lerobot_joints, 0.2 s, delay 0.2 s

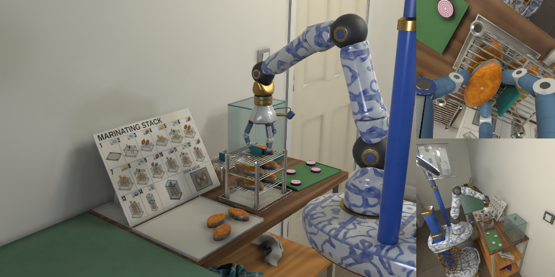R joints -15 10 -17 113 3 58 -94, 440 -6 171, -1 0 -100, -1 100 0, 47, tips 0 -31 147, 27 15 146, -27 16 146. Torso joints 502. Base. Camera -463 1278 704, 63 -71 -30, -75 -66 -1
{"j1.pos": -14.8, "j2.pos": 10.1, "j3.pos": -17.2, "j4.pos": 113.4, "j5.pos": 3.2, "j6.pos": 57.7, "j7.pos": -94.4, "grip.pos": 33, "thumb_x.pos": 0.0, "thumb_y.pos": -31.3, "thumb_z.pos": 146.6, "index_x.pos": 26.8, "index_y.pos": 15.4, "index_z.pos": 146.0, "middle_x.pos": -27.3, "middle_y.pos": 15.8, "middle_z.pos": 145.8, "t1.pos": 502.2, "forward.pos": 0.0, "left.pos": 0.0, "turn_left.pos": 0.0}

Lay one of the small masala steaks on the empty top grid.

{"j1.pos": -14.7, "j2.pos": 10.1, "j3.pos": -17.2, "j4.pos": 113.4, "j5.pos": 3.3, "j6.pos": 57.6, "j7.pos": -94.4, "grip.pos": 41, "thumb_x.pos": 0.0, "thumb_y.pos": -39.7, "thumb_z.pos": 146.9, "index_x.pos": 33.2, "index_y.pos": 19.5, "index_z.pos": 146.3, "middle_x.pos": -34.7, "middle_y.pos": 20.1, "middle_z.pos": 146.1, "t1.pos": 502.1, "forward.pos": 0.2, "left.pos": 0.2, "turn_left.pos": 0.0}
